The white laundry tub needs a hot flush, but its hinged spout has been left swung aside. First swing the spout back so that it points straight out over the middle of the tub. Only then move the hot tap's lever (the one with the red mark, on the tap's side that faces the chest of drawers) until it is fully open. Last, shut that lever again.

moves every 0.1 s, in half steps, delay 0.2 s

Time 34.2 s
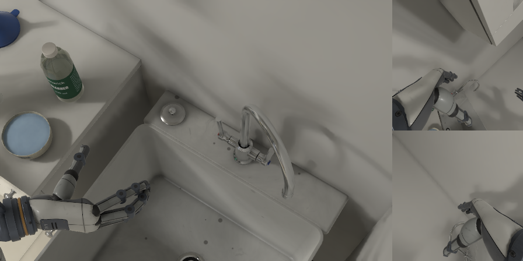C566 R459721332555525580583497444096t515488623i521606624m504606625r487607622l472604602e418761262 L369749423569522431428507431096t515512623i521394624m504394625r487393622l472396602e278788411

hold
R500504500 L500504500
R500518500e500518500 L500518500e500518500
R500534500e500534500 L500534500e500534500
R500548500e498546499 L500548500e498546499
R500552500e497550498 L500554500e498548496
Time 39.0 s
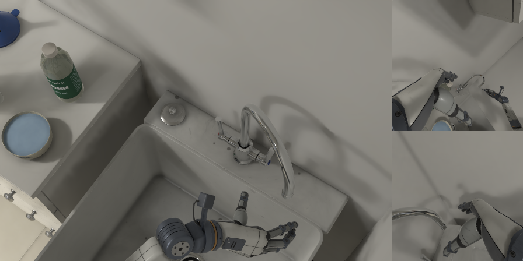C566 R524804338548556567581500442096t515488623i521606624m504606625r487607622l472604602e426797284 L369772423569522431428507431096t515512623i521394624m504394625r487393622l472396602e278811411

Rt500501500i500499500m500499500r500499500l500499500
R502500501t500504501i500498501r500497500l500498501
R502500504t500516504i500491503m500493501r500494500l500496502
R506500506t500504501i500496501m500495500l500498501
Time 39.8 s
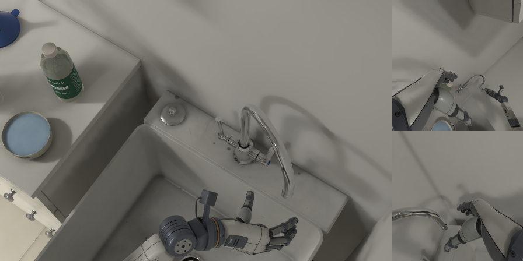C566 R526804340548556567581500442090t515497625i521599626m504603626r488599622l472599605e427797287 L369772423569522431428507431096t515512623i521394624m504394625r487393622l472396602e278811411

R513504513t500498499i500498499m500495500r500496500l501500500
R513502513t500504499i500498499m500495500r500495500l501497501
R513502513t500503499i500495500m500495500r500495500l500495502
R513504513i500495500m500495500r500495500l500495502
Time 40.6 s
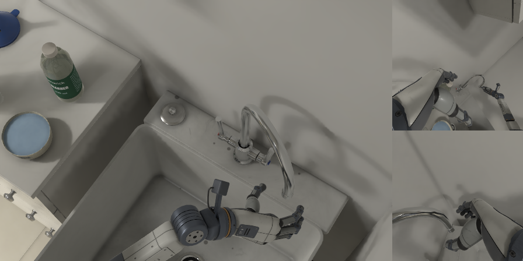C566 R532806346548556567581500442070t515503625i521588625m504589625r488588622l473589609e429796298 L369772423569522431428507431096t515512623i521394624m504394625r487393622l472396602e278811411

R511502512t500505500i500495500m500495500r500496500l500497500
R509504511t500505500i500495500m500495500r500495500l500496500
R509504511t500505500i500495500m500495500r500496500l500496500
R507502512t500504500i500495500m500495500r500495500l500495500
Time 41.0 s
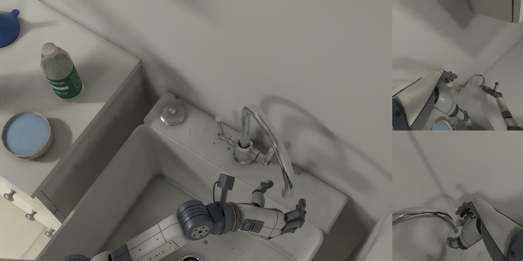C566 R534807348548556567581500442058t515509624i521582625m504583625r488582622l473583609e429795303 L369772423569522431428507431096t515512623i521394624m504394625r487393622l472396602e278811411

R506502509t500505500i500495500m500495500r500495500l500496500
R507502507t500504500i500495500m500495500r500495500l500495500
R507502507t500505500i500495500m500495500r500495500l500496500
R506502506t500504500i500495500m500495500r500495500l500495500
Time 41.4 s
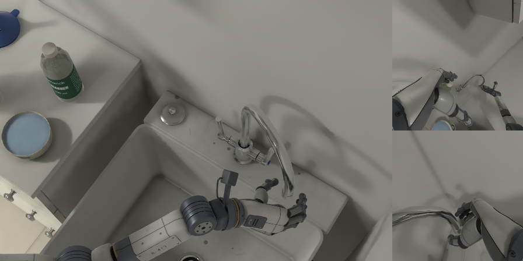C566 R535807351548556567581500442046t515515624i521575625m504576625r488575622l473578609e430793307 L369772423569522431428507431096t515512623i521394624m504394625r487393622l472396602e278811411

R504502505t500506500i500495500m500495500r500496500l500496500
R502502504i500495500m500495500r500496500l500495500
R502502504t500505500i500496500m500495500r500496500l500496500
R502500504t500505500
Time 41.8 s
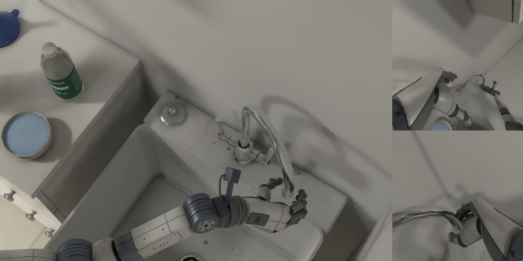C566 R536808352548556567581500442034t515521624i521569625m504570625r488570622l473572609e430792309 L369772423569522431428507431096t515512623i521394624m504394625r487393622l472396602e278811411

R502500504t500506500i500497500m500497500r500497500l500497500
Rt500505500i500495500m500495500r500495500l500495500
R503502502t500505500i500495500m500495500r500495500l500495500
Rt500505500i500496500m500496500l500496500
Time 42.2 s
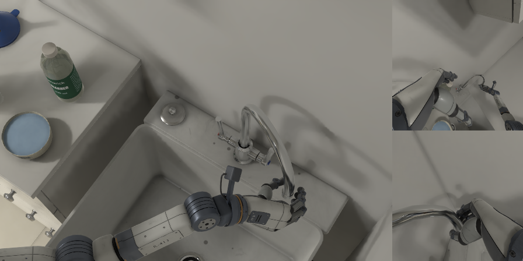C566 R537808353548556567581500442023t515527625i521565625m504565625r488565622l472567609e430791311 L369772423569522431428507431096t515512623i521394624m504394625r487393622l472396602e278811411

Rt500503499m500499499
R494500498500502500500t500510497i500495498m500497499r500494500l500495500
R489500495499504502500t501513496i500493498m500496499l500495500
R476498489498508503500t500507498i500497499m500497499r500497499
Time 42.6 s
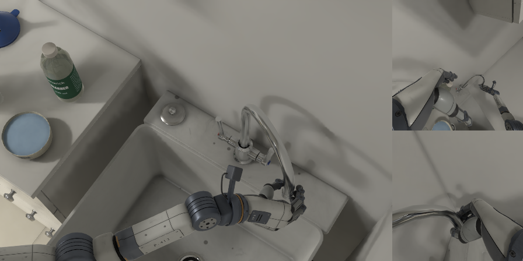C566 R537808353549556567581500441014t516532624i521560625m504562625r488561622l472562609e430791311 L369772423569522431428507431096t515512623i521394624m504394625r487393622l472396602e278811411

R461498483498512503500t500508498i500498500m500496499r500497499
R443498481497516505500l500499500
R428498481497520505500t500510497i500498499m500495498l500499500e489528440
R422498487496522507500i500498499m500494498l500498500e488518449
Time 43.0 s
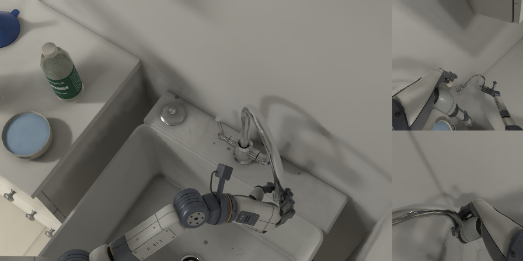C566 R529808350553559561576500435010t516533624i521555624m504561625r487560622l472558609e428798302 L369772423569522431428507431096t515512623i521394624m504394625r487393622l472396602e278811411

R421496493496520507500t499508498i500499500m500495499
R421496500496520507500t499506499i500500501
R422496506496522507500t499505499i500501501m500496499r501497499
R423496514497522508500t499503499i500502501m500498499
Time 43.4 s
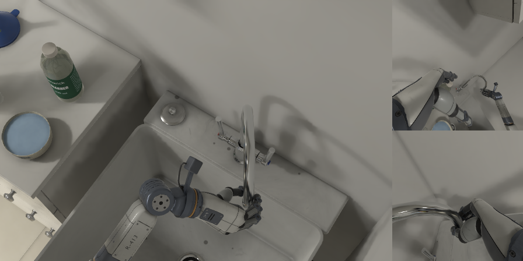C566 R512808348560563550564500423009t516533624i521554624m504560626r487559622l472556609e426802294 L369772423569522431428507431096t515512623i521394624m504394625r487393622l472396602e278811411

R425498520494522508500t498503499i500503500
R430498523496520507500t498502499i500503500m500499499r500498499
R440498525496518507500t498502499r500499500
R458498520497512505500i500501501
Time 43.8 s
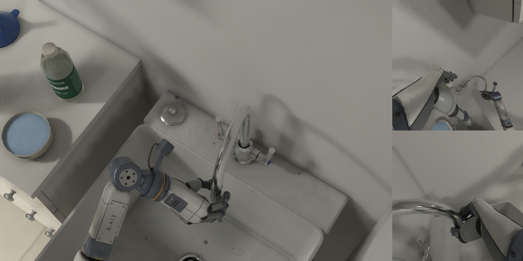C566 R497808352564567538551500414012t516531624i521557624m504559625r488558622l472556609e425806301 L369772423569522431428507431096t515512623i521394624m504394625r487393622l472396602e278811411

R472498513498508503500t498502500i500501501
R486498507t498504499
R493500503m500499500r500499499
Rt499503499
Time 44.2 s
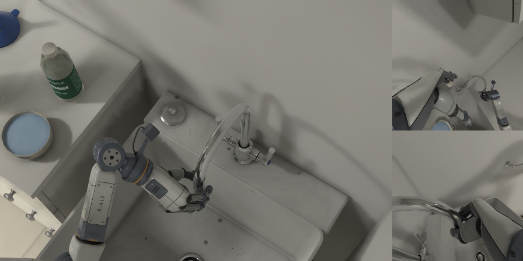C566 R490808355565569532544500410015t515530625i521559625m504560625r488558622l472556609e424806307 L369772423569522431428507431096t515512623i521394624m504394625r487393622l472396602e278811411

Rm500499500
hold
R500500500t499501500m500499500r500500501
R502498501t499500500m500501500r500501500e504494498
R502498501t500498500i500503500m500503500r500503500l500503500
Rt500496500i500505500m500505500r500504500l500505500
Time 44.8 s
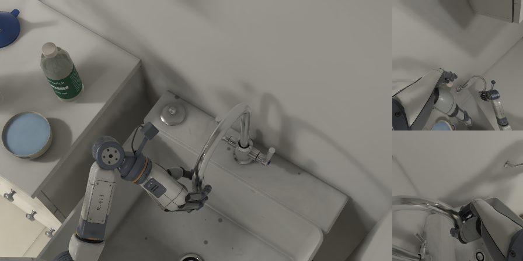C566 R490808355564570532544500410015t515529625i521559625m504560626r487558622l472556609e425806307 L369772423569522431428507431096t515512623i521394624m504394625r487393622l472396602e277811411

R502500501t500489500i500513500m500512500r500512500l500516500
Rt500488500i500516500m500514500r500517500l500520500
R496500499l500515500
R487500494l501508500
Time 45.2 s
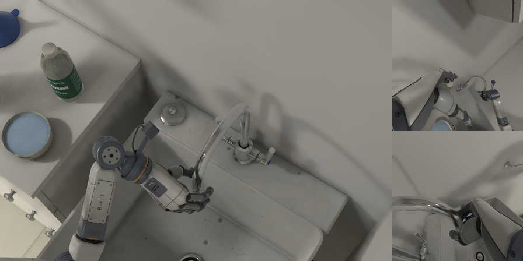C566 R491807355564569532544500410037t515520625i521571625m504572626r487570622l472572610e425806307 L369772423569522431428507431096t515512623i521394624m504394625r487393622l472396602e278811411

R478500490t500499500
R470500487r500501500
R463500490494494498500
R459500492482486495500
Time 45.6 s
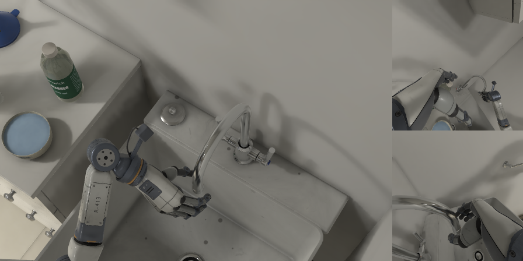C566 R486807354564569532545500410046t515516625i521577625m504577626r487578622l473580610e424807304 L369772423569522431428507431096t515512623i521394624m504394625r487393622l472396602e278811411

R457502500476480493500
R460504510474478492500e494510484
R465506520472476491500e492514497
R473506530472476491500t500502500i500499500m500498500r500499500l500501500
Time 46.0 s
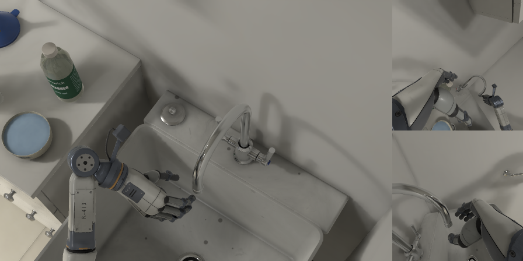C566 R477808353564571530555484418046t515516625i521577625m504577626r487578622l473580610e423808300 L369772423569522431428507431096t515512623i521394624m504394625r487393622l472396602e278811411

R482506538474476492500t500504499i500498500m500498499r500498500l500498500
R490508541474476492500t500510499i500495500m500497499r500496500l500495500
R496510543475476491500t500504500i500498500r500496500
R502510544475476491500t501512498i500494499m500495499r500495500l500495500
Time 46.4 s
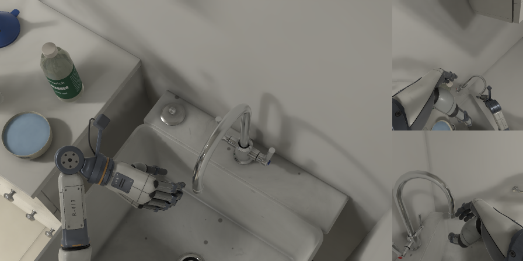C566 R473809361563573526567465435039t515521624i521575625m504575625r487576622l473578610e423809301 L369772423569522431428507431096t515512623i521394624m504394625r487393622l472396602e278811411

R505510544474476492500t500501500i500498500m500499500
R508512542474476492500t501510498i500493499m500497500
R510512540475476491500t499500500i500499500m500500501
R511512541473476490500t500508498i500495499m500497499
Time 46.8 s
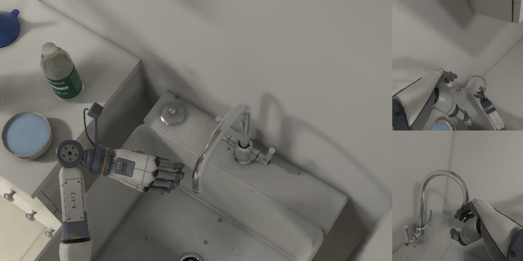C566 R474812370564574523574449456028t516528623i521570625m504572625r487571622l473573610e424808304 L369772423569522431428507431096t515512623i521394624m504394625r487393622l472396602e278811411

R514512540472476491500t499492502i500502501m500500501
R517512540474476492500
R518512538475478491500i500503501m500501501
R518514538475476491500t500497500
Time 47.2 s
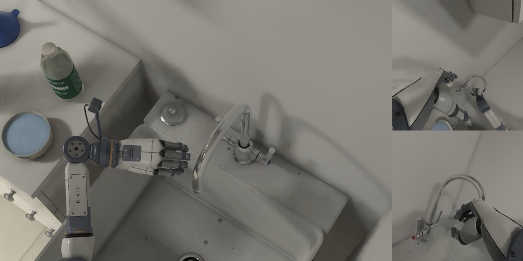C566 R477814379565574519576438481029t515526624i521569625m504571626r487571622l473573610e424807306 L369772423569522431428507431096t515512623i521394624m504394625r487393622l472396602e278811411

R519514537475476491500e506486506
R520516535474476492500
R523516534472476491500
R523516534475476491500
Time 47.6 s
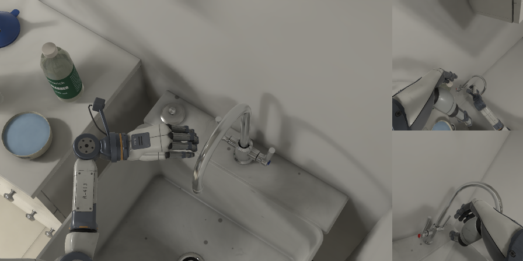C566 R481817387567573515573432507033t515523624i521570626m504571626r487571622l473573610e425805309 L369772423569522431428507431096t515512623i521394624m504394625r487393622l472396602e277810411

R523514534475476491500
R523516534474476492500
R524516533474476492500
R525516531475476491500
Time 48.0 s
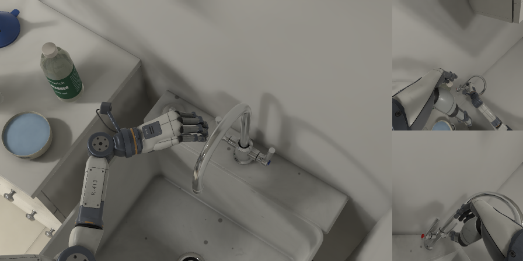C566 R487821394569571513565432533033t515523624i521570626m504571626r487571622l473573610e425803311 L369772423569522431428507431096t515512623i521394624m504394625r487393622l472396602e277810411

R526516529475476491500
R526518529474476492500
R521516526478480493500
R517512521483484493500
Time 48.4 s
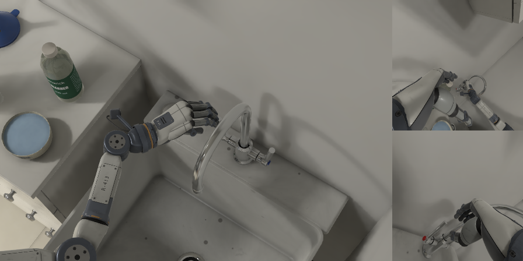C566 R492824401571569511552437557033t515523624i521570626m504571626r487571622l473573610e426801315 L369772423569522431428507431096t515512623i521394624m504394625r487393622l472396602e277810411

R511508512489488495500
hold
hold
hold
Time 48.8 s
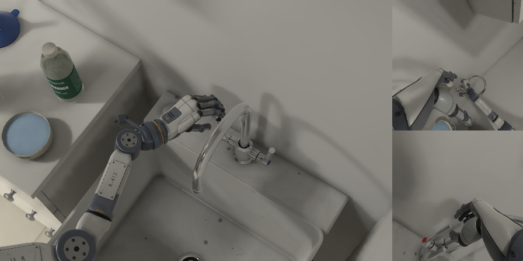C566 R495826403573568511545441567033t515523624i521570626m504571626r487571622l473573610e426800318 L369772423569522431428507431096t515512623i521394624m504394625r487393622l472396602e277810411

R502500501
R506506502
R509512501
R513522502
R515530503
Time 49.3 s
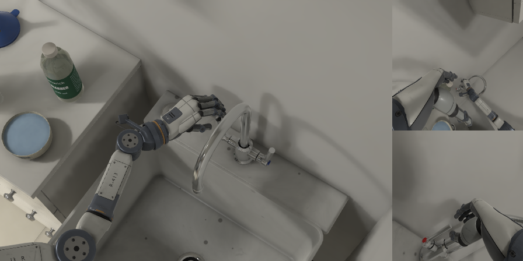C566 R496827404573568511545441567033t515523624i521570626m504571626r487571622l473573610e425801318 L369772423569522431428507431096t515512623i521394624m504394625r487393622l472396602e277810411

R511534502
R507534500
R501530498
R498526496
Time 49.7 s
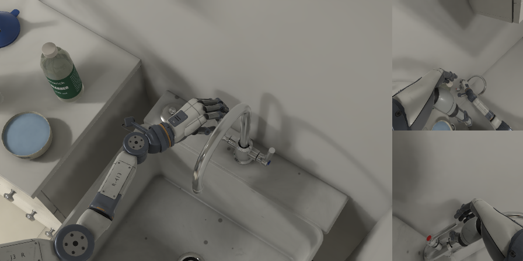C566 R498833404573568511545441567033t515523624i521570626m504571626r487571622l473573610e423803322 L369772423569522431428507431096t515512623i521394624m504394625r487393622l472396602e277810411

R492520487503500499500e503506485
R484512477504500498500
R481510471505500496500
R479516467505500496500m500498499
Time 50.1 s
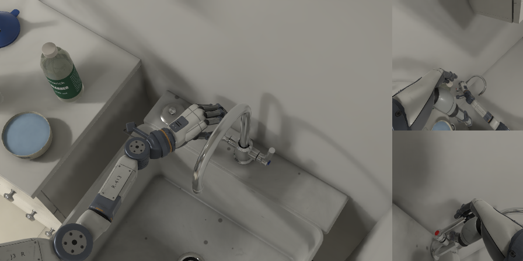C566 R497838402573567512545440566033t515523624i521571626m504571626r487571622l473573610e423805319 L369772423569522431428507431096t515512623i521394624m504394625r487393622l472396602e277811411

R479524467505500496500i500496499
R479532470505502496500i500494499m501496499
R482538473507502497500i499492498m501495498
R484544477507500497500i499491498
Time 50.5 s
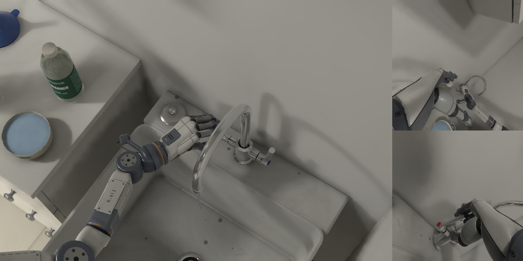C566 R493841396575564515542435564037t515523624i522576626m503573626r487571622l473573610e423808311 L368772423569522431428507431096t515512623i521394624m504394625r487393622l472396602e277811411

R489548483504500498500i499490498m501495498
R492548490503500499500i499490499m501496499
R497544493503500499500
R501540496503500499500i500492499
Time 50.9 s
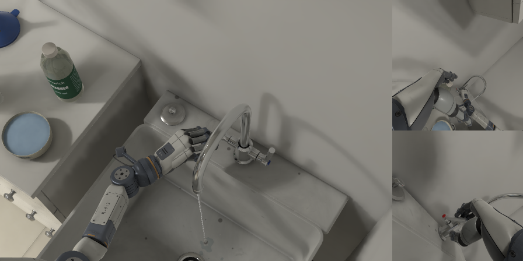C566 R491848393577561518541431560034t515523624i521573625m504571625r487571622l473573610e421813309 L368772423569522431428507431096t515512623i521394624m504394625r487393622l472396602e277811411

R502534497501502498500i500493499
R504530498m500499500
R504524498
R504524498m500500501
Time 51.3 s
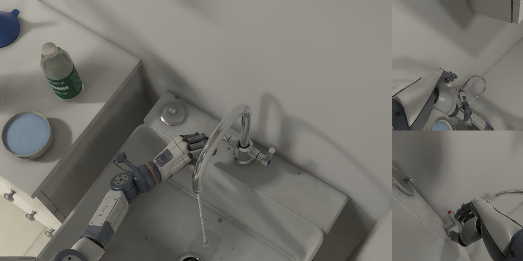C566 R490853392579558520539428558032t515523624i521571625m504569624r487571622l473573610e418815311 L368772423569522431428507431096t515512623i521394624m504394625r487393622l472396602e277811411

Ri500492499
R504522498497500505500
Ri500491499m501499500
hold
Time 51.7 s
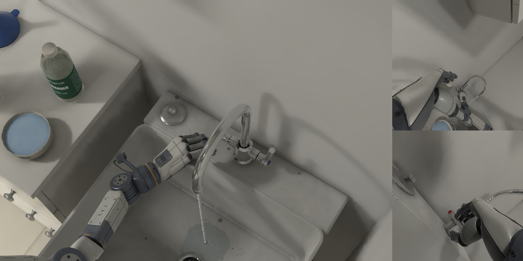C566 R490853392579558520538427557033t515523624i521572626m504570625r487571622l473573610e418815311 L368772423569522431428507431096t515512623i521394624m504394625r487393622l472396602e277811411

R506520499i500490498m501499500
R506514499i500489498
R507506497
R512490501495500504500
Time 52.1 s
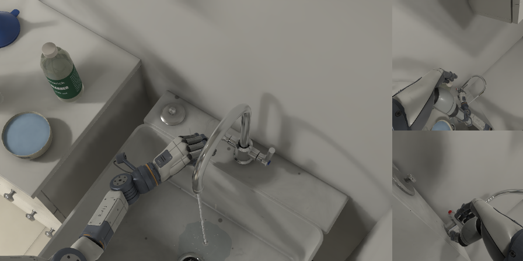C566 R490853392579558520538427557033t515523624i521572626m504570626r487571622l473573610e418815311 L368772423569522431428507431096t515512623i521394624m504394625r487393622l472396602e277811411

R514474504i500490498
R512460503496502502500m500501499
R506452506i500501500m499501500e517474492
R507446512499500502500i500507501
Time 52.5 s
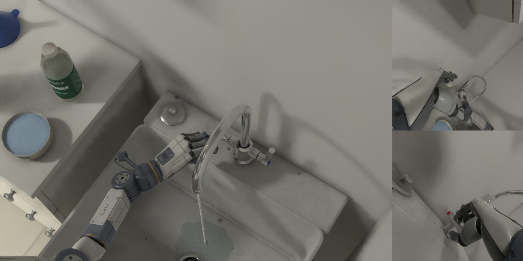C566 R492850393578560519540430559029t516522624i521562624m505569625r487571622l473573610e420813310 L369772423569522431428507431096t515512623i521394624m504394625r487393622l472396602e278811411

R508452517t498505500i500508502
R513456523t498507499i500506501
R514458529500500500500t498510499
R516466530497500501500t499512499
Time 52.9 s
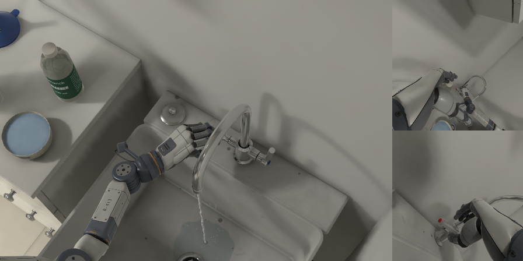C566 R493840395577561518541431560039t516516625i521569625m504570625r487571622l473573610e423809311 L369772423569522431428507431096t515512623i521394624m504394625r487393622l472396602e278810411

R516478530t500513499
R517486528t501513498
R516492527t501512498
R513496523t502511498
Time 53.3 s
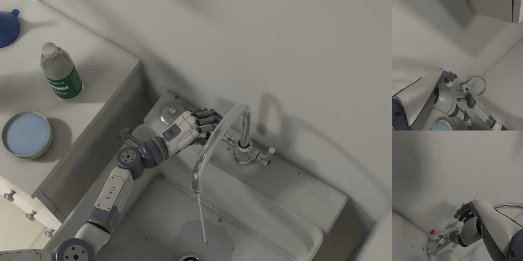C566 R496834401577561517541432560036t513520625i521570625m504570625r487571622l473573610e423806317 L368772423569522431428507431096t515512623i521394624m504394625r487393622l472396602e277810411

R512500522
R509500518t503508499
R509502516
Rt504507499
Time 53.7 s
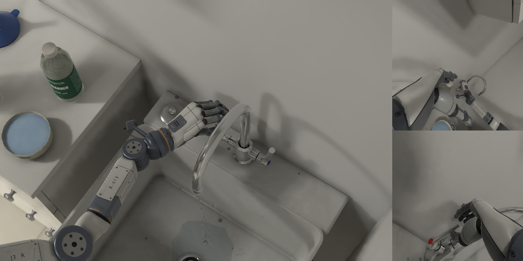C566 R499833405577561517541432560031t513525624i521570625m504570625r487571622l473573610e421805323 L368772423569522431428507431096t515512623i521394624m504394625r487393622l472396602e277810411

hold
R503506507t506510499
hold
R503504507t507510498
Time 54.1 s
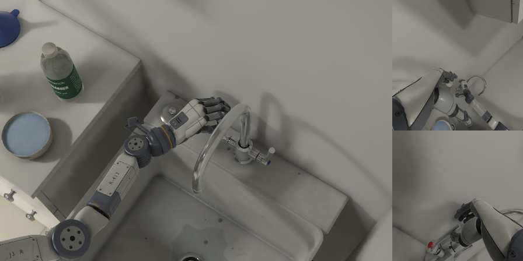C566 R500832406577561517541432561034t512522624i521570625m504570625r487571622l473573610e421805324 L368772423569522431428507431096t515512623i521394624m504394625r487393622l472396602e277810411

R501496503t508511498
R496488499t508505499i500506500m500506500r500506500l500506500
R486472493t507503499i500507500m500507500r500507500l500507500
R469454485
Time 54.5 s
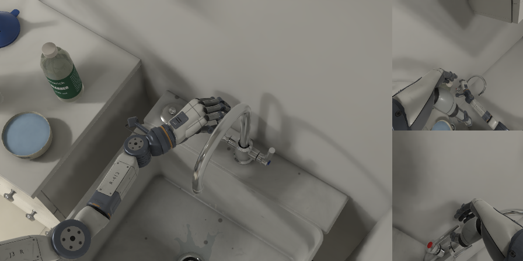C566 R500832406577562516541432561035t515521624i521571625m504571625r487571622l473573610e422805323 L369772423569522431428507431096t515512623i521394624m504394625r487393622l472396602e277811411

R454450467t500491500i500508500m500508500r500508500l500507500e524482434
R442450454499500502500t496490501i500503500m500503500r500504500l500504500
R434456447t495482501i500511500m500511500r500511500l500510499
R429456444l500508499
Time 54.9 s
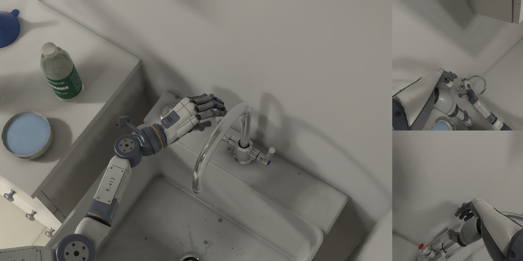C566 R492822401577561517541431560046t520519624i521580625m504580626r487581622l472583610e426801310 L369772423569522431428507431096t515512623i521394624m504394625r487393622l472396602e277810411

R428462443
R432466443
R441472449
R449480457
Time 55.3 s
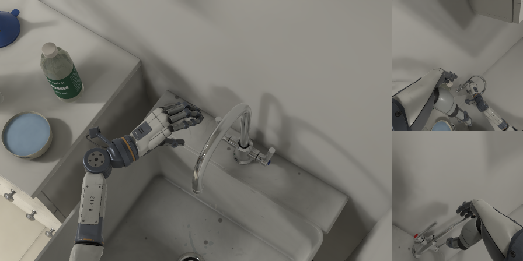C566 R477812389577561517541432560070t515505625i521589625m504589626r487590622l472591609e428797295 L369772423569522431428507431096t515512623i521394624m504394625r487393622l472396602e278810411

R466488472
R479492484
R491498492
hold
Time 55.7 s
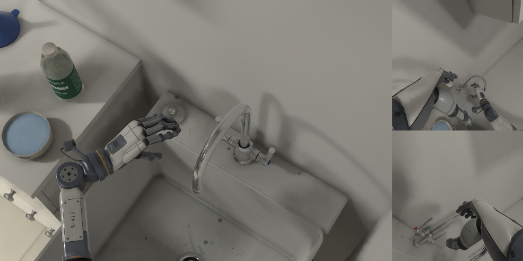C566 R468808381577561517541432560070t515504625i521589625m504589626r487590622l473591609e428794289 L368772423569522431428507431096t515512623i521394624m504394625r487393622l472396602e277810411

hold
hold
hold
hold
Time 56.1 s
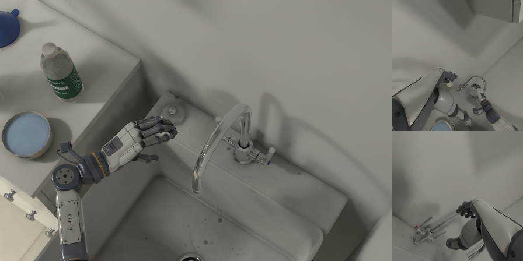C566 R467808380577562517541432560070t515504625i521589625m504589626r487590622l473591609e428794289 L369772423569522431428507431096t515512623i521394624m504394625r487393622l472396602e277810411

hold
hold
hold
hold
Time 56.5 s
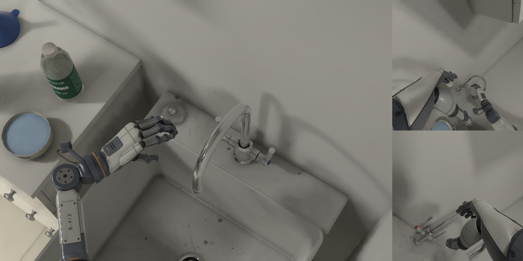C566 R467808381577562517541432560070t515504625i521589625m504589626r487590622l473591609e428794289 L369772423569522431428507431096t515512623i521394624m504394625r487393622l472396602e277810411

hold
hold
hold
hold
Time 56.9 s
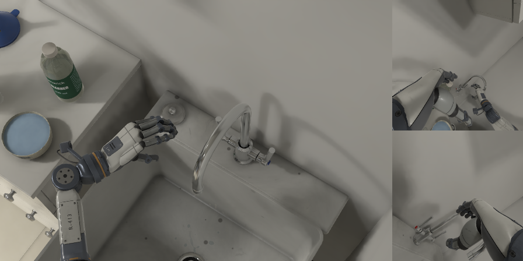C566 R467808381577562517541432560070t515504625i521589625m504589626r487590622l473591609e428794289 L369772423569522431428507431096t515512623i521394624m504394625r487393622l472396602e277810411

hold
hold
hold
hold
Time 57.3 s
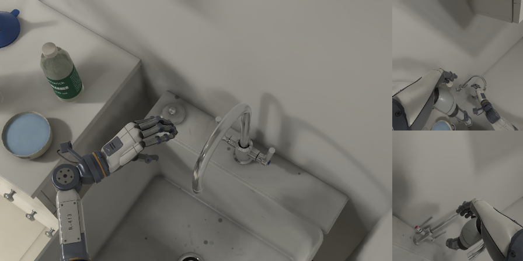C566 R467808381577562517541432560070t515504625i521589625m504589626r487590622l473591609e428794289 L369772423569522431428507431096t515512623i521394624m504394625r487393622l472396602e277810411

done
